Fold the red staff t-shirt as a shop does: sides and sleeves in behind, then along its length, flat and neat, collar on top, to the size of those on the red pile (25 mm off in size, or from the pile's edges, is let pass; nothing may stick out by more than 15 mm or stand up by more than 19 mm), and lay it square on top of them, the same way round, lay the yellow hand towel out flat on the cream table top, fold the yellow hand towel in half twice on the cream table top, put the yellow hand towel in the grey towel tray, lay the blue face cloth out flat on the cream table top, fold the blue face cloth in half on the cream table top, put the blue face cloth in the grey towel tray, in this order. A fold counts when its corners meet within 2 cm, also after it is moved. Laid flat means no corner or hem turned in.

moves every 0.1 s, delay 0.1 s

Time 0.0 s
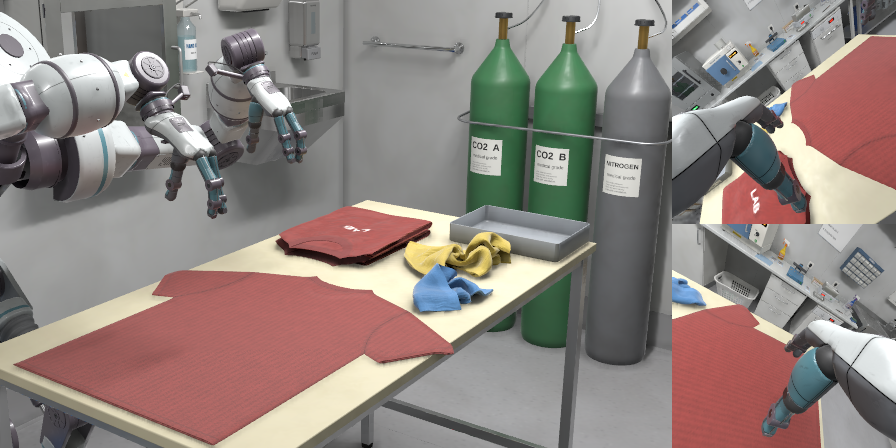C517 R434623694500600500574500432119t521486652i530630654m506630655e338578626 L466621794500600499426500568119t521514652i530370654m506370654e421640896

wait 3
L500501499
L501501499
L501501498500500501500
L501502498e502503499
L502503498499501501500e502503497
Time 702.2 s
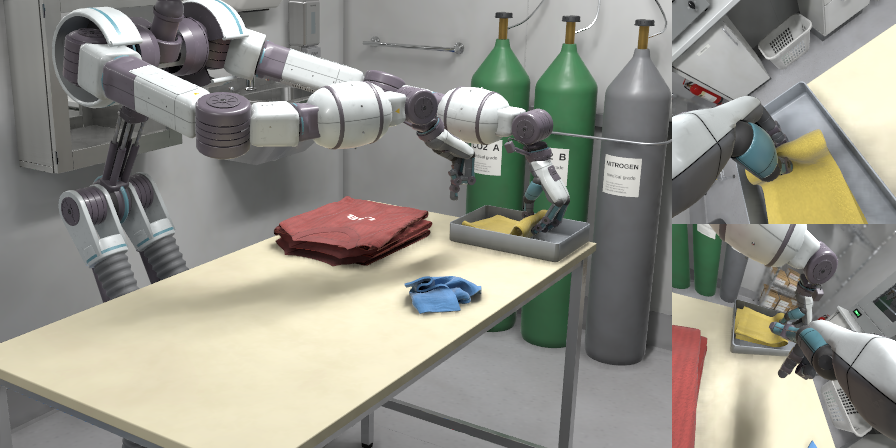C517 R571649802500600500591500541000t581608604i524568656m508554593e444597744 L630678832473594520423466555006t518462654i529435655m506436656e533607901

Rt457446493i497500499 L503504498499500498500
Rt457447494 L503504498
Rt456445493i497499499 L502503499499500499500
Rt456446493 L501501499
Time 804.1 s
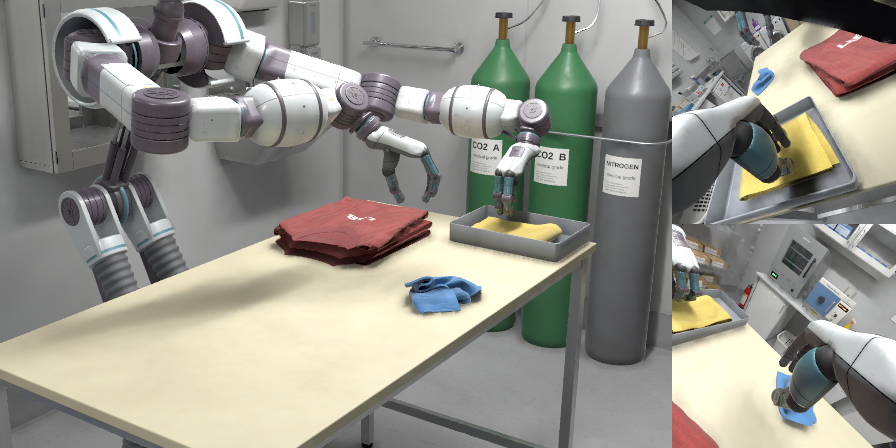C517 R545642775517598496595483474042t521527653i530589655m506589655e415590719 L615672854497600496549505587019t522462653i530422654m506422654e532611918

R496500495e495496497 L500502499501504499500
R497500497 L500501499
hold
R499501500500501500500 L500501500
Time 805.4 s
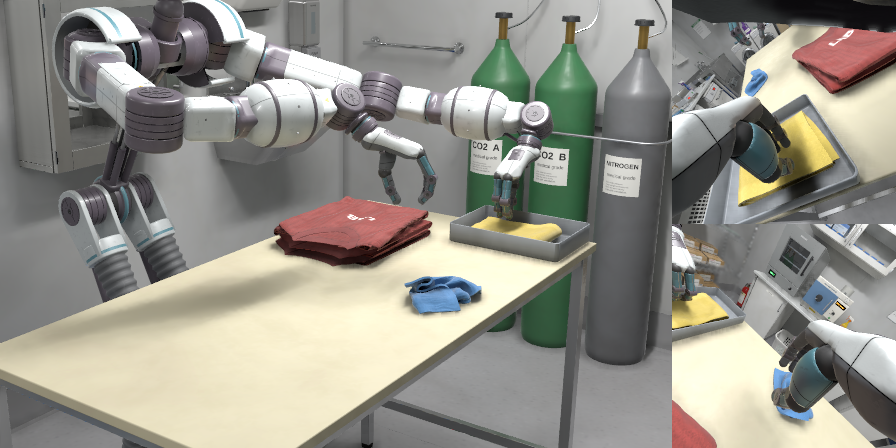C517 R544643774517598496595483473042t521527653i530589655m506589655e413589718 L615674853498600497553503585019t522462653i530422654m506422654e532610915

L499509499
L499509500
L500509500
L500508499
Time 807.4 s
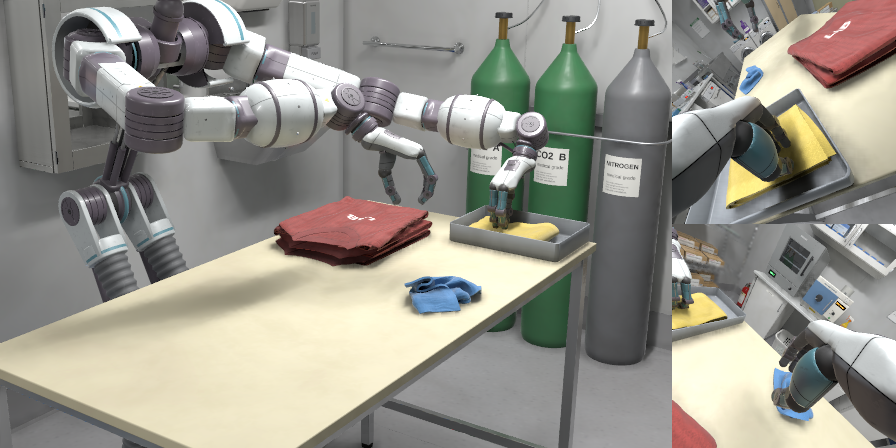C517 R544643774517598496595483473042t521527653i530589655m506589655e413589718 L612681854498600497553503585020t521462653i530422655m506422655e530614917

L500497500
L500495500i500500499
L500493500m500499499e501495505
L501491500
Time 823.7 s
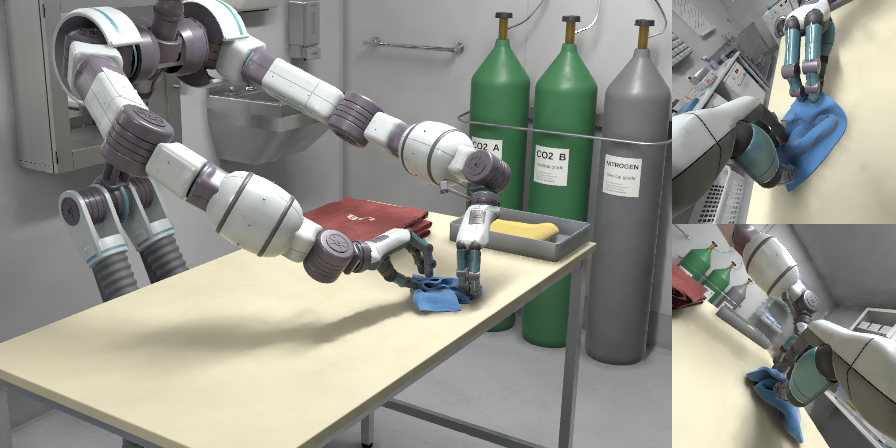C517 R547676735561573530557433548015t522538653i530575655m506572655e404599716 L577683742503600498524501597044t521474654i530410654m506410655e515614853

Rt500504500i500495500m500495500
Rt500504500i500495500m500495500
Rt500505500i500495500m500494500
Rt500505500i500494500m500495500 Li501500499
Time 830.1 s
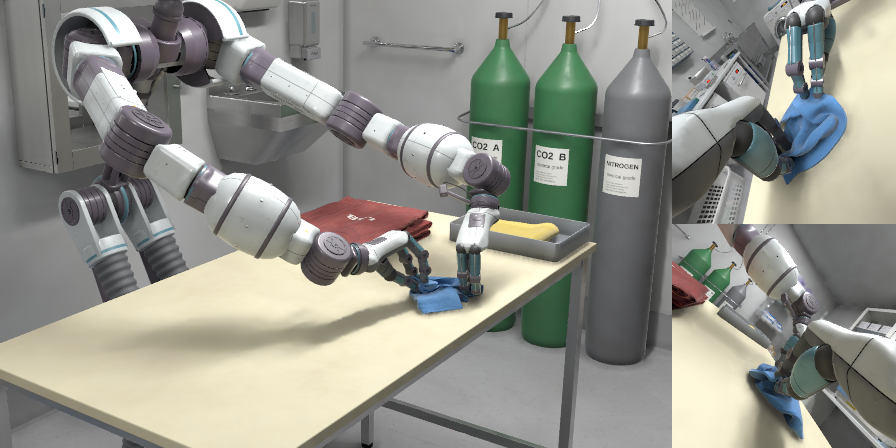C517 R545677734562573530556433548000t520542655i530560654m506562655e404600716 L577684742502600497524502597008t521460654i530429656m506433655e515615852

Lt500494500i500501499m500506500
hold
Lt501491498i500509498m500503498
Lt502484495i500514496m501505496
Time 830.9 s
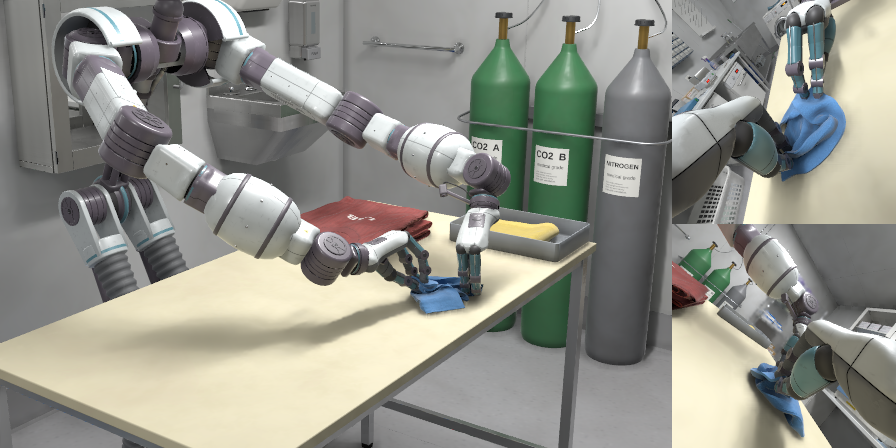C517 R545677734562573530556433548000t520542655i530560654m506562655e404600716 L577684742503600497524502597002t520458654i529435655m506436655e515615852

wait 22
R501500499 L501504501
R500499499 L501503501
R500498499 L501501502
R499497498 L500498502
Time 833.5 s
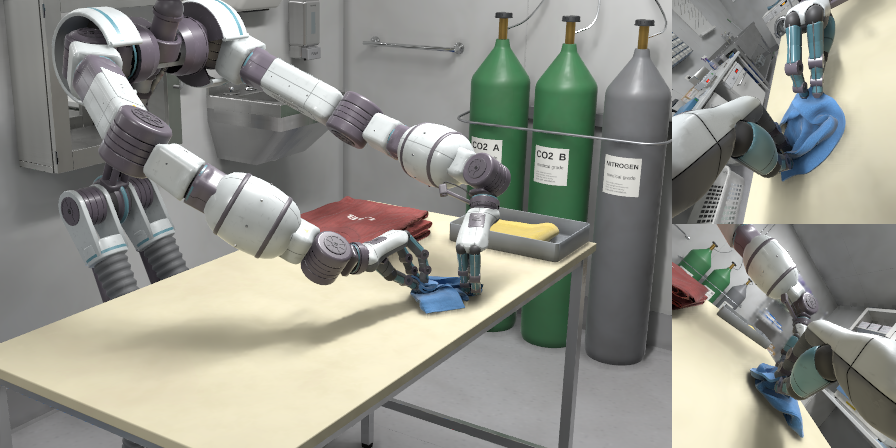C517 R545676734561573529557433548000t520542655i530560654m506562655e404600716 L577684742503600498524502597002t520458654i529435655m506437655e515615852

R499496498 L500495501
R498495498 L499493501
R498495498 L499492500
R498495497 L499492500
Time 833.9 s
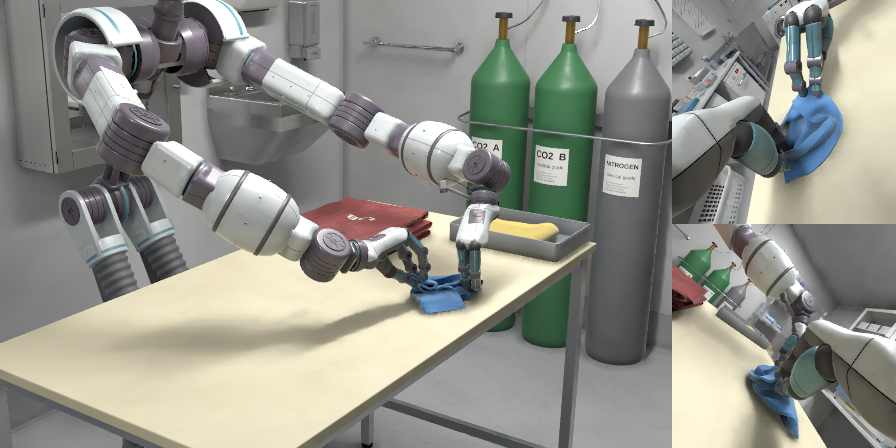C517 R545674733561573529556433548000t520542655i530560654m506562655e403598715 L577682742503600498524501597002t520458654i529435655m506437655e516615854

R498495497 L499491500500499500500
R498494496500501501500 L499491501
R497493494 L499491501499498500500
R497491493500501502500 L499489501499496500500i500514495
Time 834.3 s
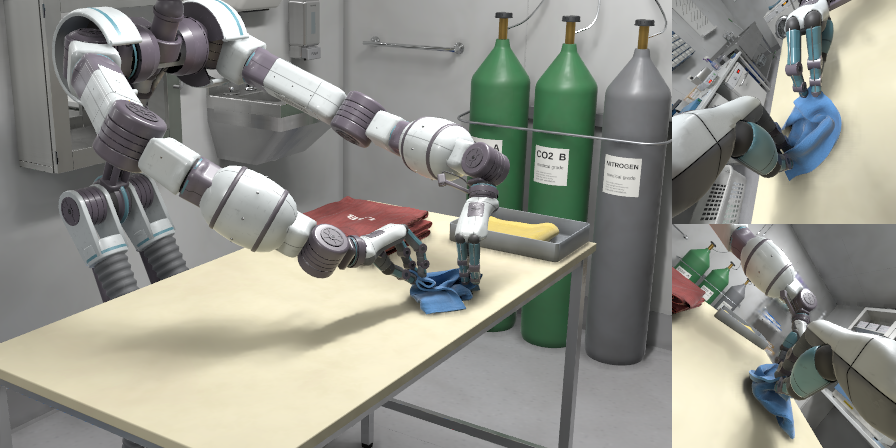C517 R544672731561574529557434548000t520542655i530560654m506562655e401596714 L576678742503600498523501597002t520458654i529435655m506437655e517615856

R497491492501502503500 L498489501499495501500
R497490491501503503500 L498488500499494501500
R496490490500503503500 L498488500498494501500
R496489490500503504500 L498487500498493501500m500508497
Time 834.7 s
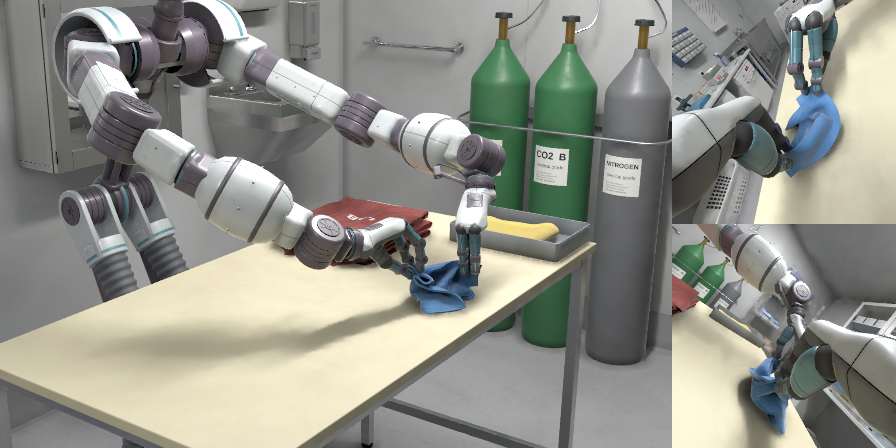C517 R543668728559576528561435545000t520542655i530560654m506562655e399592713 L575673742502600496515503599001t520458654i530436655m506437655e519616862

R496488489501503504500 L498486501498492501500
R496487489501503504500 L497486500498492501500
R496488488501504504500 L497486501498492501500t503477493m501508496
R497487488500504504500e497479497 L497486500498491500500i499514495e507498515
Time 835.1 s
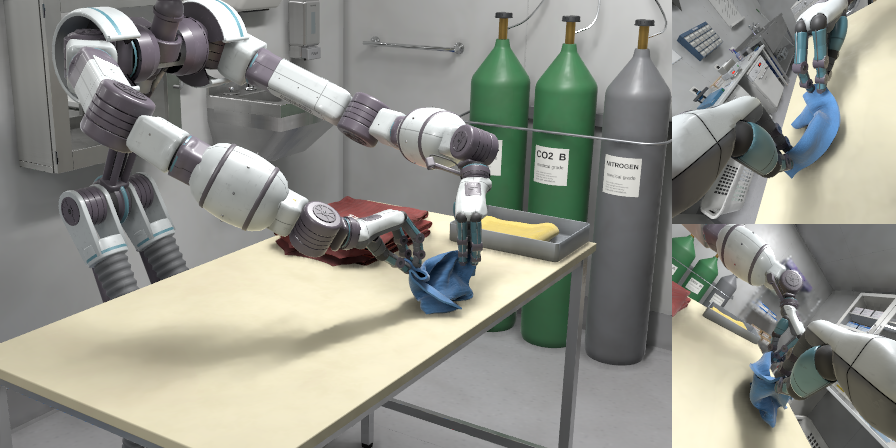C517 R541662723556579526567439541000t520542655i530560654m506562655e397586711 L575667743502600494503506600001t520459654i530436655m505437655e521618868

R496487489500504505500 L497485500499491500500e507497514
R497485489500504505500 L497484500498491501500
R496487489501504504500 L497486501498492501500
R498486489501504504500 L498485500498492500500
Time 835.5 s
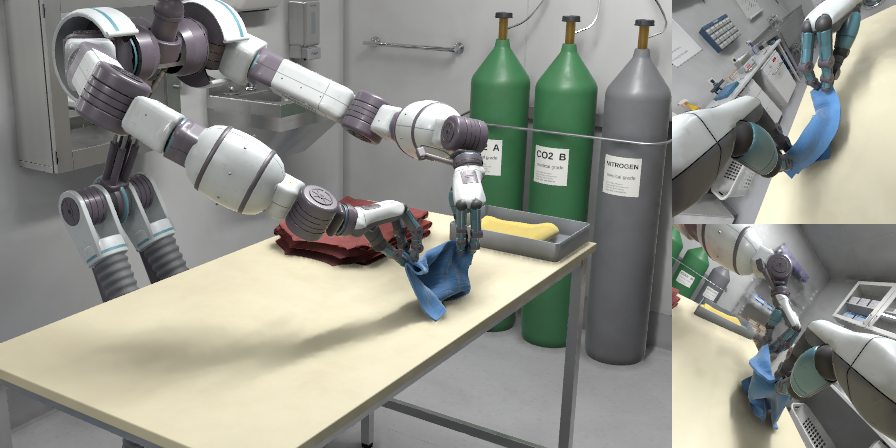C517 R539657718552582523574443537000t520542655i530560654m506562655e396577709 L573660742502600491489509599001t520459654i532437655m506437655e524617874

R498486490500504504500 L498484499499492500500
R499486492499504503500 L498485500499493501500
R498486492499504503500 L497484500499493500500
R498484493500504503500 L497484500499493500500
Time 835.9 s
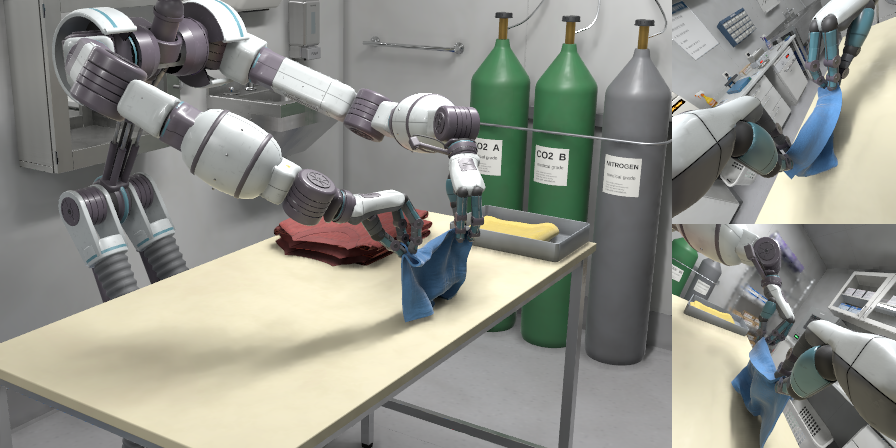C517 R538651713549585520579447532000t520542655i530560654m506562655e394570709 L572653742503599490478511597001t520459654i532437655m506437655e525616877

R499482492500504503500 L497481499498493500500
R499481492499505503500 L497480499498493499500
R499480492499505503500 L497479498499492499500
R499479492499505503500 L497479499499492499500e504491502
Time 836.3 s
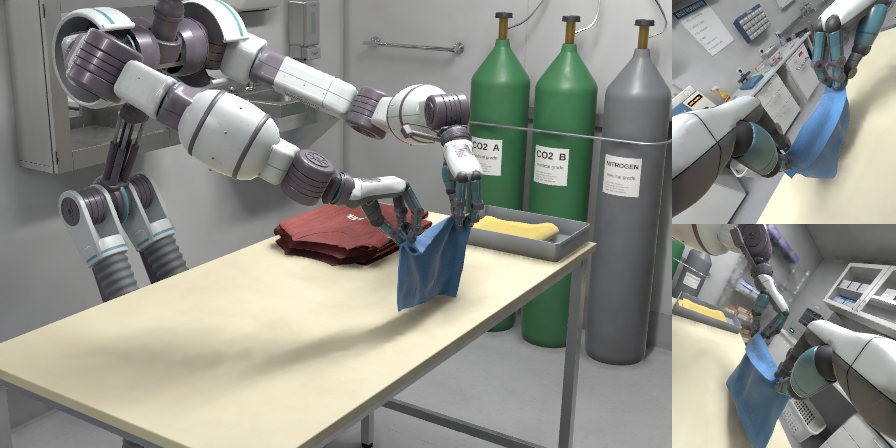C517 R537643710547587516583451527000t520542655i530560654m506561655e393561709 L571645742505599488468513594001t520459654i532437655m506437655e526615879

R499478492499505503500 L496478499498492499500e504491503
R500478492499506503500 L496477499498492499500
R500477492499506503500 L496478498499492499500
R500477492499505503500 L496478498499492499500
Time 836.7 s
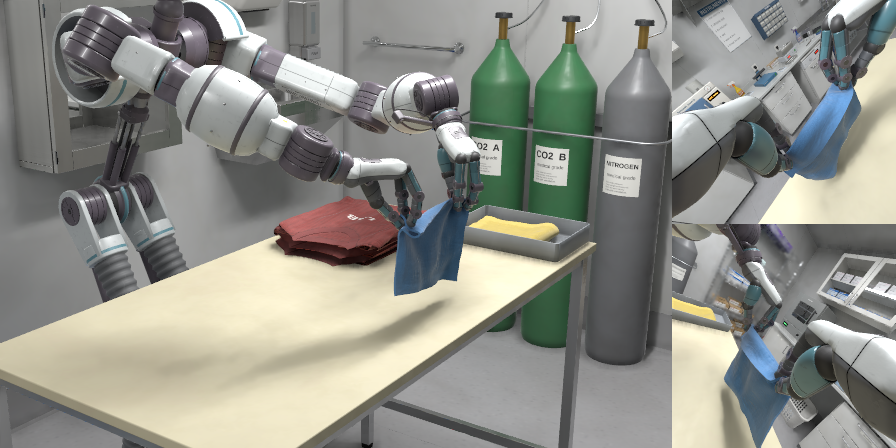C517 R537634706544589511587455520000t520542655i530560654m506561655e392551710 L570635741507599486457516589001t520458654i532437655m506437655e528612880

R500478492499505503500 L496478498498492499500
R500479492499505503500 L497479498498493499500
R500480493499505503500 L497481498499493499500
R500481494499505503500e501479507 L498482499499493499500
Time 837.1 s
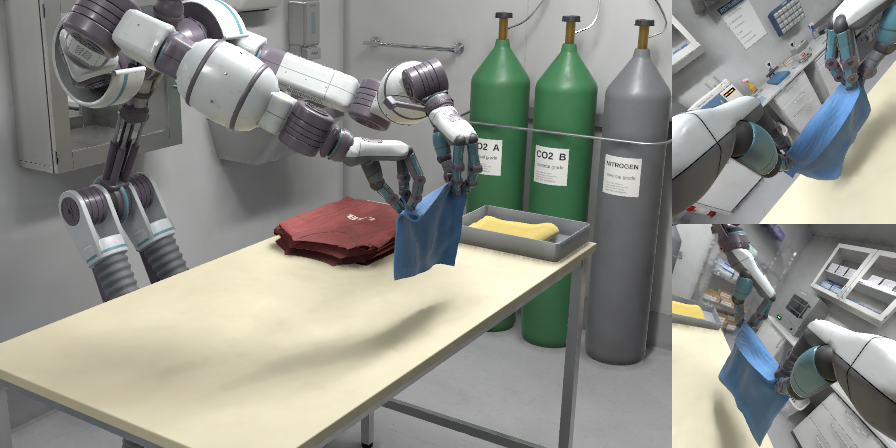C517 R537625702541591508590458514000t520542655i530559654m506561655e392540713 L568626740511598485447519583001t519458654i532437655m506437655e528609879

R500483495499504502500e500481507 L498483499499494499500
R500485495499504502500e502481508 L498485499499495499500t504477493
R500487496499503502500 L497488499500496499500
R500489497499502501500 L498490499500497500500
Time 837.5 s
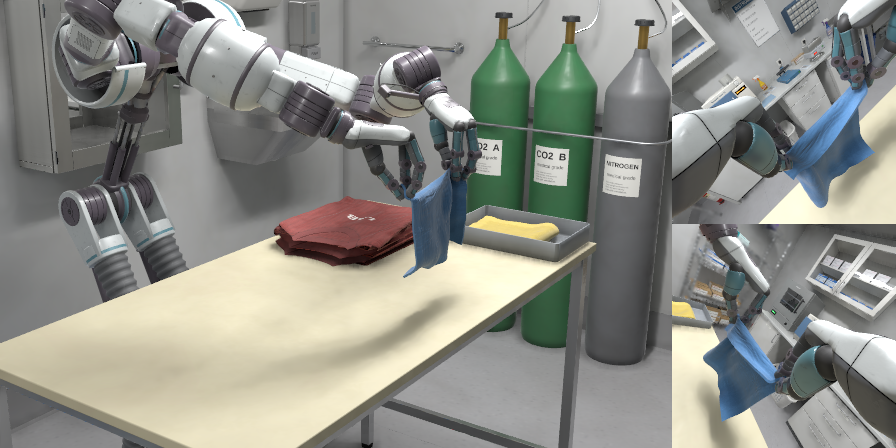C517 R537618700538592504592461509000t519542655i530559654m506561655e393531716 L567619740513598484440520577001t519458654i532437655m506437655e529607877

R500493498499502501500 L499492499499498500500
R500496498e500497501 L499496499
hold
hold
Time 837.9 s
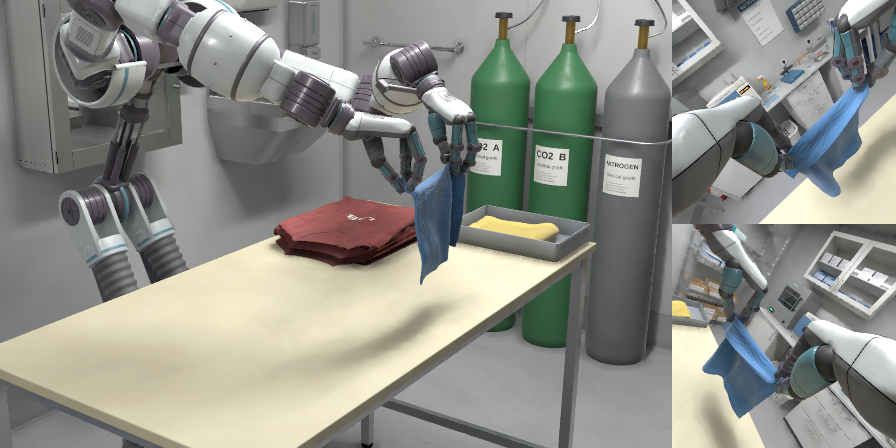C517 R537615699537593502592463507000t519542655i530559654m506561655e393528718 L567616739514598484438521576001t519458654i532437655m506437655e529606876

hold
L500500500500499500500
hold
hold
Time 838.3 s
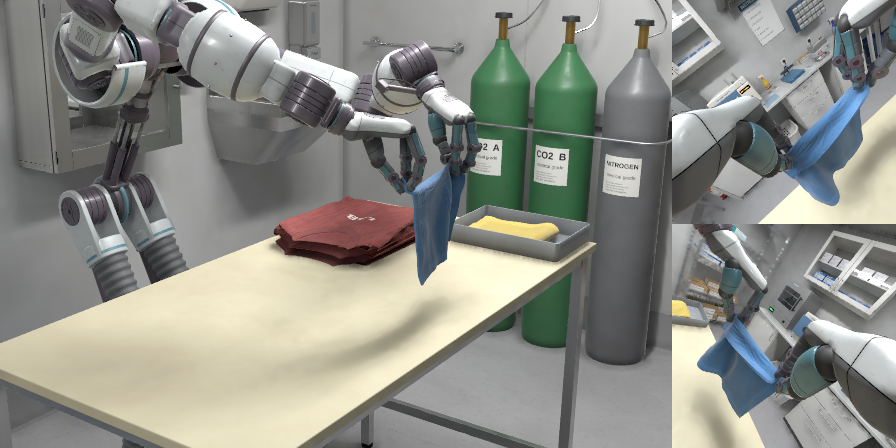C517 R537615699537593502592463507000t519542655i530559654m506561655e393528718 L567616739514598484438521575001t519458654i532437655m506437655e529606876

R500500500
hold
hold
hold
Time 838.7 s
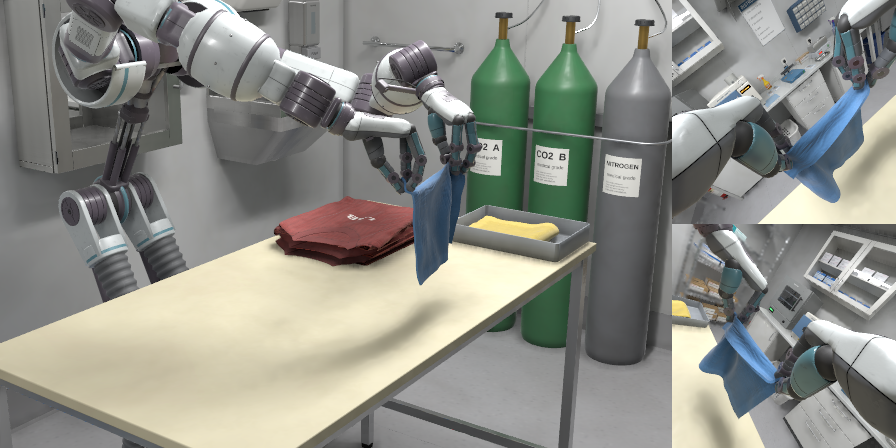C517 R537615699537593502592463507000t519542655i530559654m506561655e393528718 L567616739514598484438521575001t519458654i532437655m506437655e529606876

hold
hold
hold
hold
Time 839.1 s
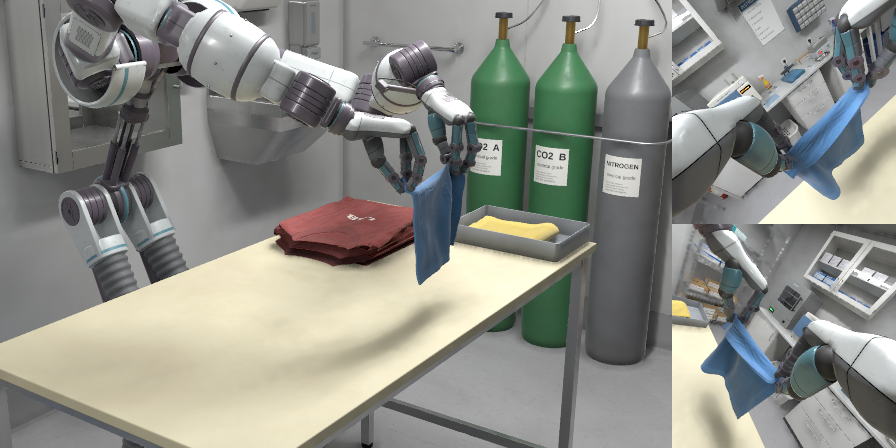C517 R537615699537593502592463507000t519542655i530559654m506561655e393528718 L567616739514598484438521575001t519458654i532437655m506437655e529606876

hold
hold
hold
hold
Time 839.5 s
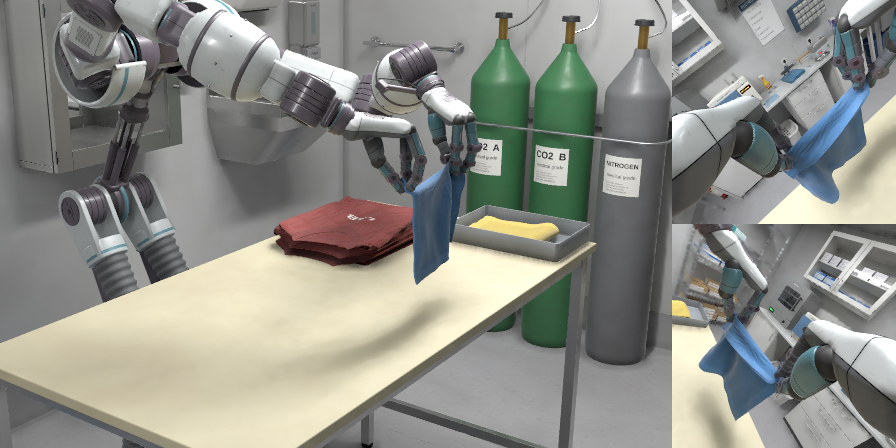C517 R537615699537593502592463507000t519542655i530559654m506561655e393528718 L567616739514598484438521575001t519458654i532437655m506437655e529606876

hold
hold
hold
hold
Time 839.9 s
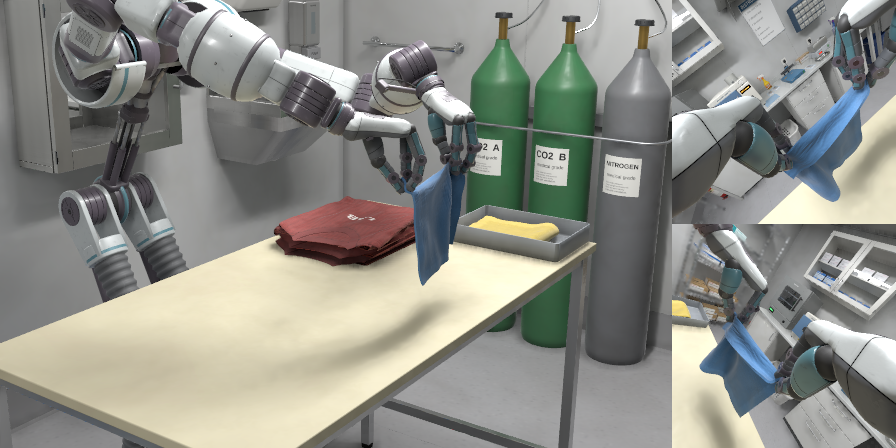C517 R537615699537593502592463507000t519542655i530559654m506561655e393528718 L567616739514598484438521575001t519458654i532437655m506437655e529606876

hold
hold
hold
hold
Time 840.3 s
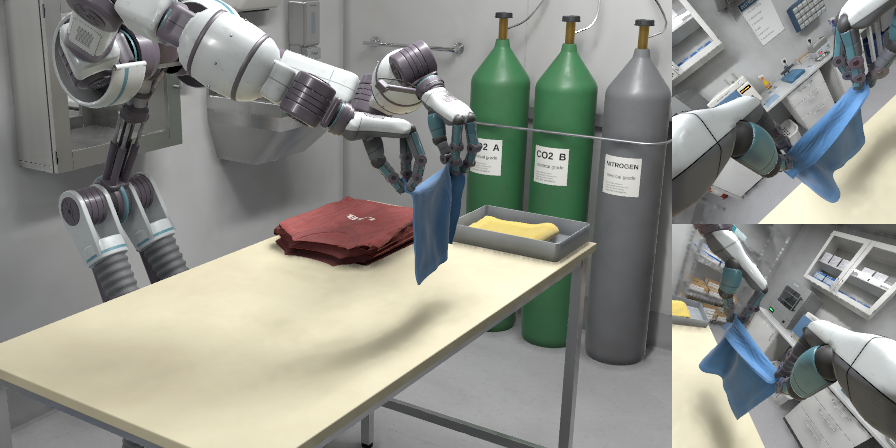C517 R537615699537593502592463507000t519542655i530559654m506561655e393528718 L567616739514598484438521575001t519458654i532437655m506437655e529606876

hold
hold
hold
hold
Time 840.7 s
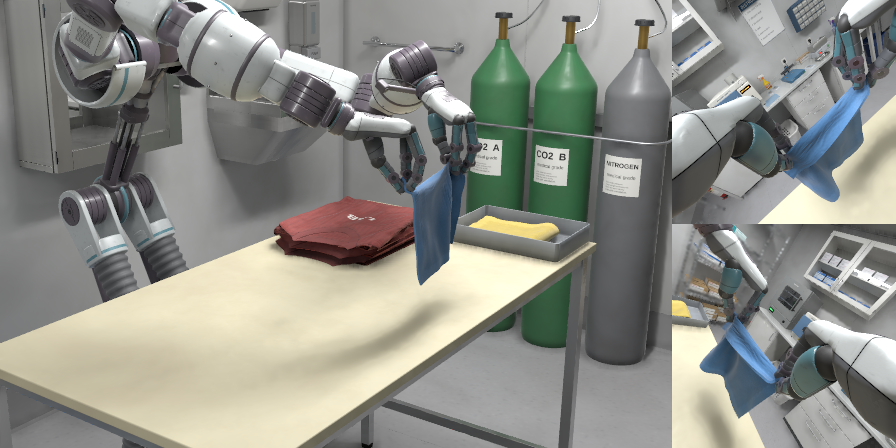C517 R537615699537593502592463507000t519542655i530559654m506561655e393528718 L567616739514598484438521575001t519458654i532437655m506437655e529606876

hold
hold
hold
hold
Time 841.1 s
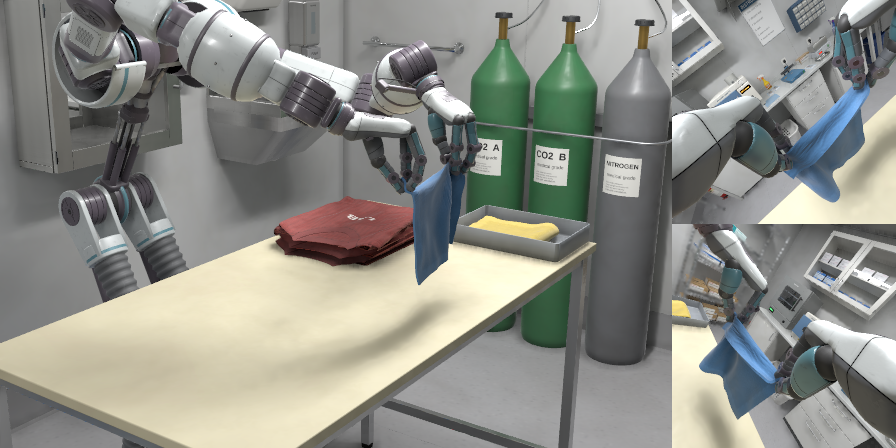C517 R537615699537593502592463507000t519542655i530559654m506561655e393528718 L567616739514598484438521575001t519458654i532437655m506437655e529606876

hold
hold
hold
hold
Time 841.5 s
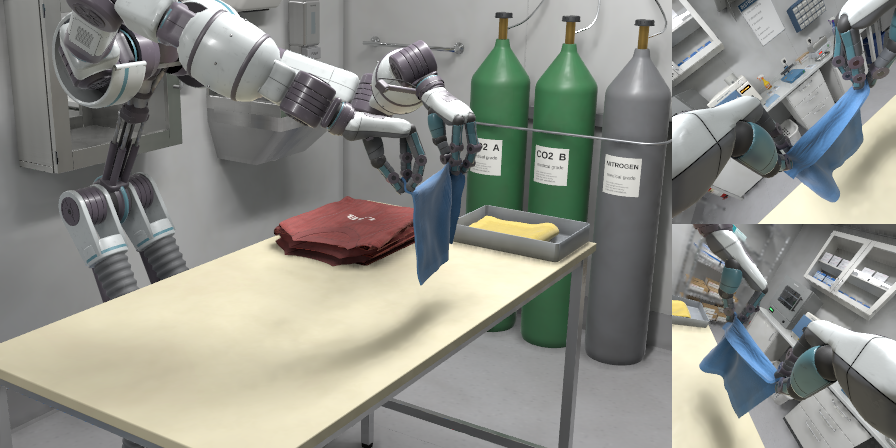C517 R537615699537593502592463507000t519542655i530559654m506561655e393528718 L567616739514598484438521575001t519458654i532437655m506437655e529606876

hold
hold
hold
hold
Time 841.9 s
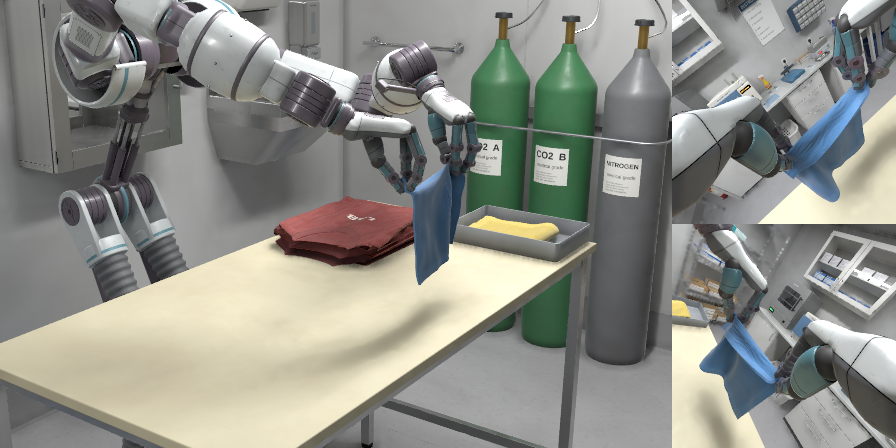C517 R537615699537593502592463507000t519542655i530559654m506561655e393528718 L567616739514598484438521575001t519458654i532437655m506437655e529606876

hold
R502500499 L502500499
R505500497501500499500 L505500497
R509501493501501498500 L509501494499499499500e500496495
R511502490500501498500 L512503491499498499500e499496493
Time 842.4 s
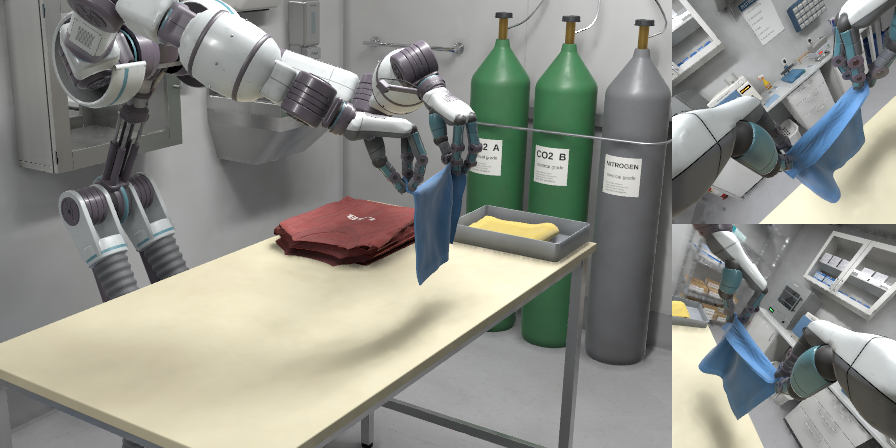C517 R538615699538592503592462507000t519542655i530559654m506561655e394529717 L568616739514598484438521575001t519458654i532437655m506437655e528606875

R515501488500501497500 L515503488499497499500e497497489
R518501486500501497500 L517503486498497498500e496497486
R520502484500501496500 L519504484498497498500e495498485
R522502484500501495500 L521505484498496498500e495497483
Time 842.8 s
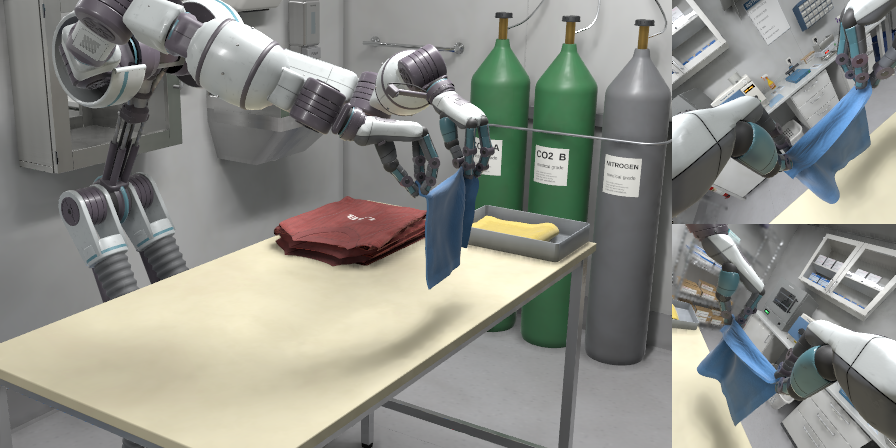C517 R546615693542591503591458506000t519542655i530559654m506561655e400537717 L575618733516597483435524572001t519458654i532437655m506437656e527603869

R522504482500502495500 L522507483498496497500
R523503482500502495500 L522506481497496497500
R523503483500502495500 L522506482497496497500
R522504483500502495500 L522506483497496497500
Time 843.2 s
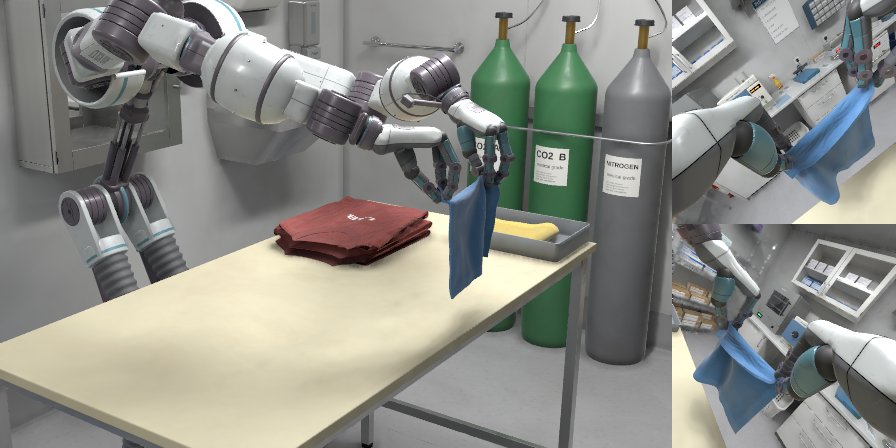C517 R554616686547588502588453504000t519542655i530559654m506561655e406545717 L584620726520596481432527568001t519458654i532437655m506437656e525602862

R521503484500501495500 L520507484497496497500
R520504486500501495500 L518508485497496497500
R516505487500502495500 L516508487497496497500
R513505489500502495500 L513508489497496497500
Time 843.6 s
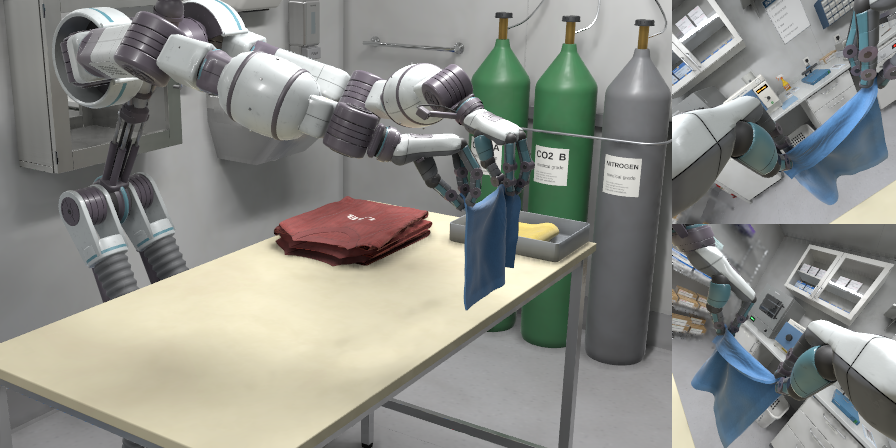C517 R564618679553585502585447502000t519542655i530559654m506561655e415556719 L593623719524595479429532563001t519458654i532437655m506437656e521601853

R510503492500502495500 L509509492498497497500
R507504496499501496500 L505509494498498497500
R504506498499501497500 L504510497498498497500
R502509499500501497500 L501514498498498497500e499506501
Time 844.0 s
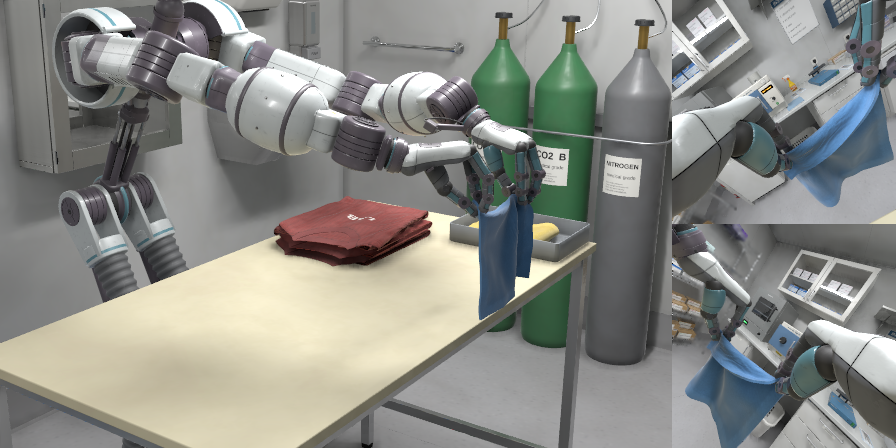C517 R569620676558581501581442500000t519542655i530559654m506561655e419564720 L597626715528593477428536559001t519458654i532437655m506437656e518601848

R501513499500501497500 L500518499498498497500
R501516499500501497500 L501520499498498497500
R500520499500501497500 L500523499498499498500
R500522499500501497500 L500524499498499498500
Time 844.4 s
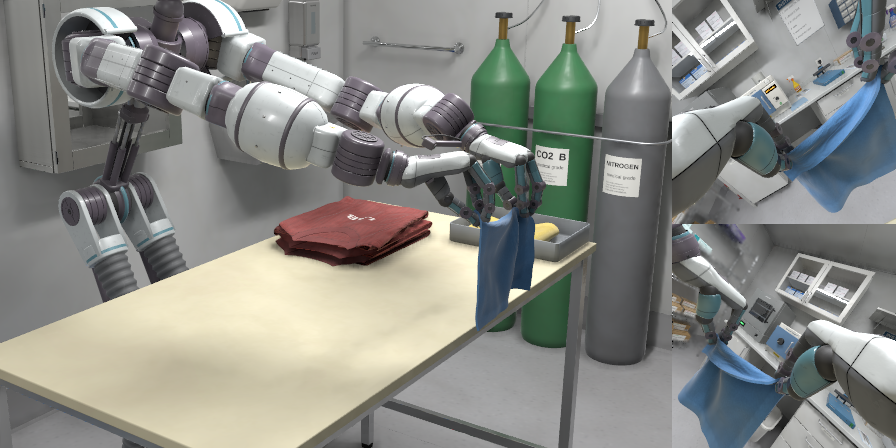C517 R570625675561579500579439499000t519542655i530559654m506561655e418571720 L598634714533591475428541556001t519458654i532437655m506437656e517605849

R500524499500501497500 L500526499498499498500
R501525500500501497500 L499526499498499497500
R500526500500501498500 L499527499
R500525500500501498500 L500526499499499498500
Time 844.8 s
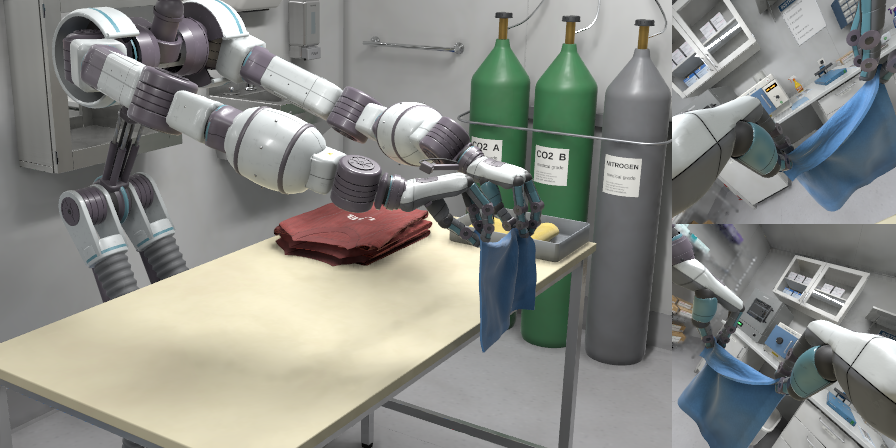C517 R570635675565576499576435498000t519542655i530559654m506561655e418581720 L598645714536589473428545554001t519458654i532437655m506437656e514612849

R500523500500501498500 L500524500499499499500
R500523500500500498500 L500523500499499499500e495507498
R499521501500500498500 L500521500
R498522502500500498500 L499521500500500500500
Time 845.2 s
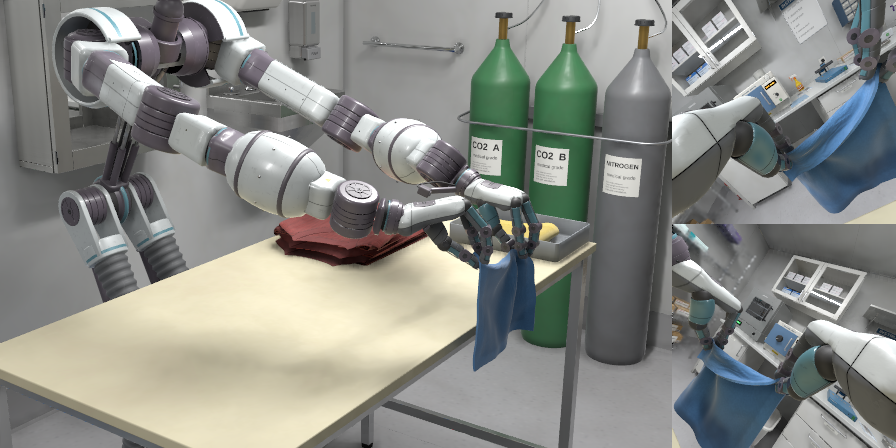C517 R570645675567575499575433498000t519542655i530559654m506561655e419591722 L598655714538588473429547552001t519458654i532437655m506437656e512616848

R497522502 L498522501501500501500
R496521503500500498500 L498520501
R494520503 L497519502501500501500
R492521504 L497519502
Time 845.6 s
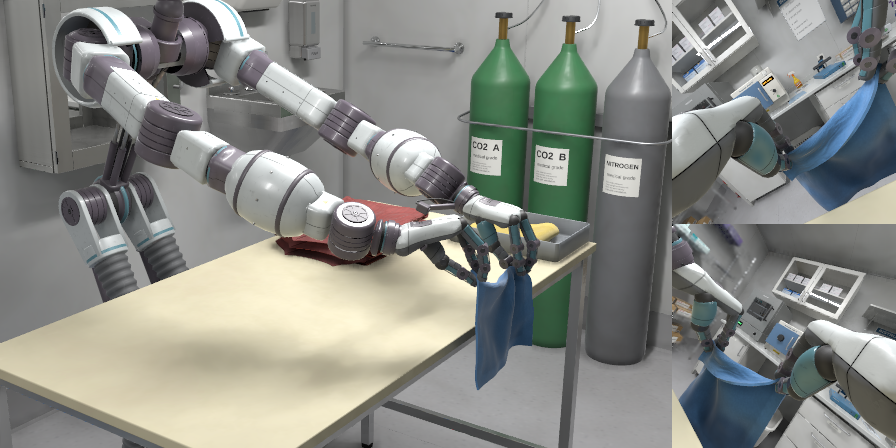C517 R569654676569573499573431498000t519542655i530559654m506561655e418598723 L598664714537589473428546552001t519458654i532437655m506437656e509619847

R493517505500500499500 L497513502500500501500
R492515506 L497509503501500502500
R491512507 L495505504
R488510508 L493503505502500502500
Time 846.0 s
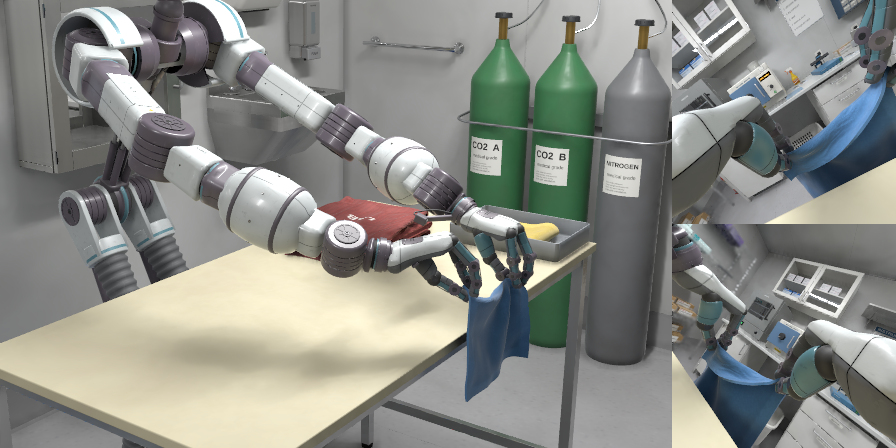C517 R566662678569572498572431497000t519542655i530559654m506561655e414604723 L596671715535590474427544553001t519458654i532437655m506437656e508622847

R485510511500499500500 L490502508502500503500
R482508513 L487501509502500504500e508504515
R479508515500498500500 L485502511503501504500
R477507516500497499500 L484501512504501504500
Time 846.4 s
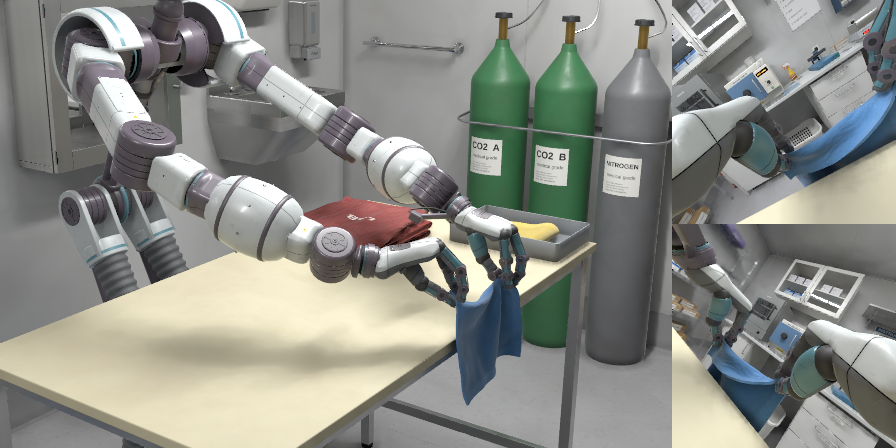C517 R560666682569572499572431498000t519543655i530559654m506561655e405608719 L592672718532592476426540554001t519458654i532437655m506437656e510624851

R476507517e470504490 L481500513504501505500
R475507517501498500500e470503491 L481500514503501505500
R475506518501497501500e470505493 L481500515503501505500
R476505518500497500500e471506494 L481501515504501505500
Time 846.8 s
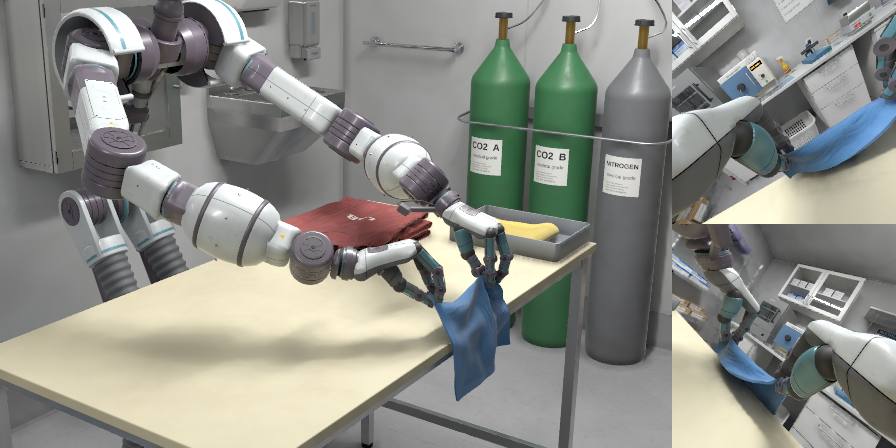C517 R548669690569572501572431500000t519543655i530559654m506561655e387611714 L583672725525595481424532557001t519458654i532437655m506437656e513627861

R477504517 L481500513503501504500
R478503515501498500500 L482500513503501504500
R479502515 L482500513503501504500
R479501515500498500500 L482499513503501504500
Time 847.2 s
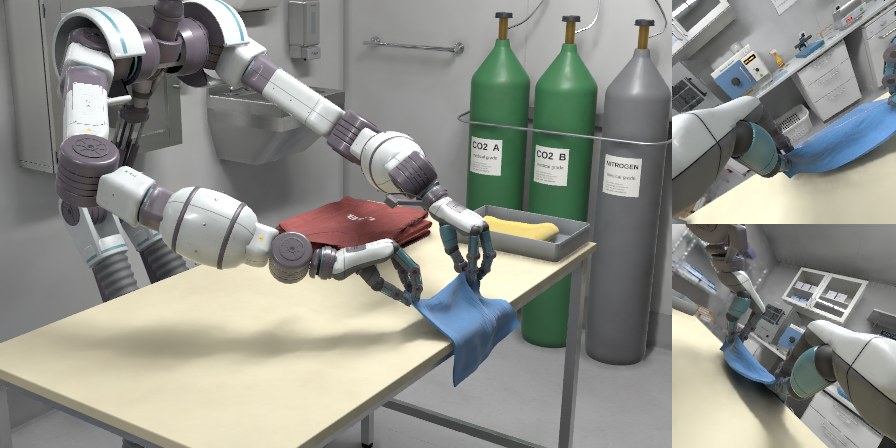C517 R539671697569572503572431502000t519543655i530559654m506561655e378614712 L575673730520597485424525559001t519458654i532437655m506437656e515629866

R478503517500498500500 L480500514503501504500e505502514
R478501516500498500500 L480500515503500504500e505501515
R477501516 L479500516503500504500
R476501517501498500500 L478499516503501504500
